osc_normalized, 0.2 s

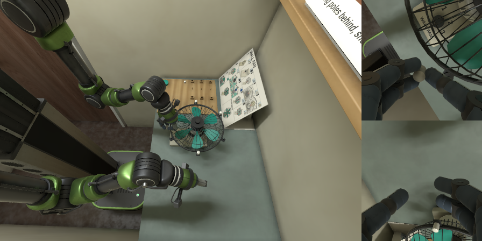R 544 -159 236, 34 6 -94, -93 18 -32, 30, tips 0 -24 146, 12 23 147, -12 23 147. L 428 94 204, -9 5 -99, 82 -56 -10, 4, tips 0 11 145, 12 -9 147, -12 -9 147. Base. Camera 498 -269 877, -1 51 -86, 100 3 0

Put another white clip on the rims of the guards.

[0.000, -0.002, -0.001, 0.000, 0.000, 0.000, 0.52, 0.000, 0.000, 0.000, 0.000, 0.000, 0.000, 0.000, 0.000, 0.000, 0.036, -0.145, 0.017, 0.003, -0.011, -0.033, 1.00, 0.000, 0.000, 0.000, 0.000, 0.000, 0.000, 0.000, 0.000, 0.000, 0.000, 0.000, 0.000]
